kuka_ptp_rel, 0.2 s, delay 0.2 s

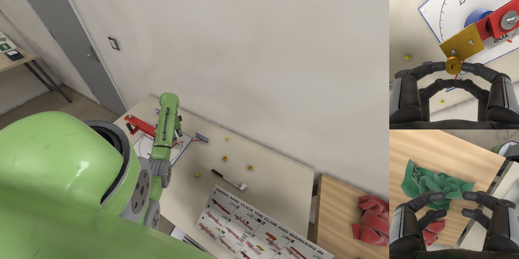R joints 72 -3 74 29 136 125 -44, 226 -645 195, 0 0 -100, -31 95 0, 28, tips 18 -22 130, 18 22 130, -18 22 130, -18 -22 130. L joints 26 -12 62 60 56 -143 -93, 455 381 188, 0 0 -100, 54 84 0, 22, tips 18 18 130, 18 -20 130, -18 -5 130, -18 5 129. Torso joints 828. Base. Camera 97 37 867, 52 31 -79, 51 -86 0

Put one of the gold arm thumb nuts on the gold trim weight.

R: GRIP(28.4)
L: PTP_REL {A1 0.52, A2 -0.41, A3 0.11, A4 0.34, A5 0.08, A6 -0.10, A7 -0.44}
L: GRIP(7.4)
